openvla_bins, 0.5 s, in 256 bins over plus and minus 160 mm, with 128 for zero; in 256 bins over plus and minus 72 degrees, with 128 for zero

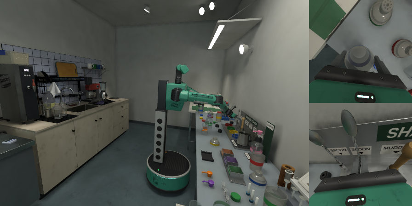R 1009 190 1625, 85 53 0, -12 19 -97, 4. L 769 91 2262, 16 95 26, 30 21 -93, 87. Base. Camera 605, 4 -98 -20

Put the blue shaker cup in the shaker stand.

127 139 130 128 128 128 0 128 128 128 128 128 128 157 128 128 128
